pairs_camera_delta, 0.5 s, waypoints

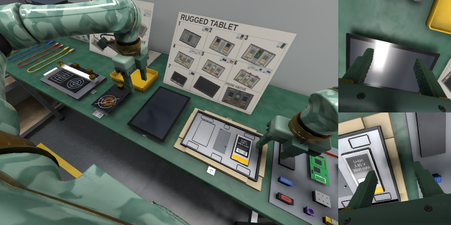R 311 113 416, 0 59 81, 88 39 -28, 59. L -113 -106 493, 0 61 80, 48 -70 53, 66. Base. Camera 1263, 0 -60 -80

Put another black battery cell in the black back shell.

R: position x=+136 y=+36 z=-27 rotation rx=-0.1 ry=+0.0 rz=+0.0 | L: position x=+0 y=+0 z=+0 | base forward=+0 left=+0 turn_left=+0.0
